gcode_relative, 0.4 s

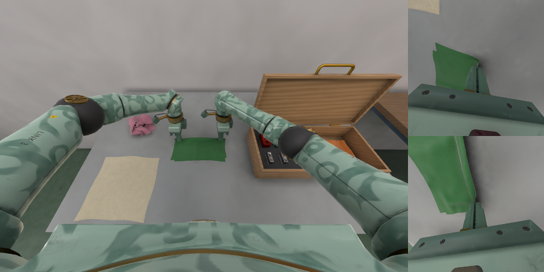R 515 -83 29, -16 0 -99, 99 1 -16, 2. L 512 126 26, -17 0 -99, 99 -1 -17, 2. Base. Head 0 54. Camera 123 0 592, 58 0 -81, 0 -100 0

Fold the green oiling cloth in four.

T1 G91 G1 X2.7 Y0.0 Z-2.4 A0.0 B0.7 C0.0 S0.0
T2 G91 G1 X2.8 Y-0.4 Z-2.5 A0.0 B0.0 C0.0 S0.0
